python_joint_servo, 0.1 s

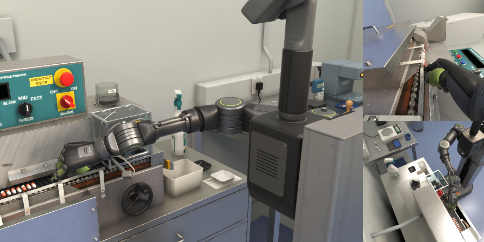R joints 92 -21 85 60 -136 -37 19, 486 387 176, 63 14 -76, 13 95 28, 0, tips 23 68 101, 25 86 113, 6 50 71, -12 46 64, -26 44 58. Torso joints 759. Camera -482 719 671, 76 -57 -33, -60 -80 -1
arm.servo_j([1.608, -0.371, 1.479, 1.043, -2.377, -0.646, 0.328])
arm.gripper.move(0.000)
arm.move_thumb(0.023, 0.068, 0.101)
arm.move_index(0.025, 0.086, 0.113)
arm.move_middle(0.006, 0.050, 0.071)
arm.move_ring(-0.012, 0.046, 0.064)
arm.move_little(-0.026, 0.044, 0.058)
torso.move(0.759)

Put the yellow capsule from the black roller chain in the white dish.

arm.servo_j([1.609, -0.381, 1.478, 1.031, -2.372, -0.644, 0.324])
arm.move_thumb(0.023, 0.069, 0.101)
arm.move_index(0.025, 0.087, 0.113)
arm.move_little(-0.026, 0.044, 0.057)
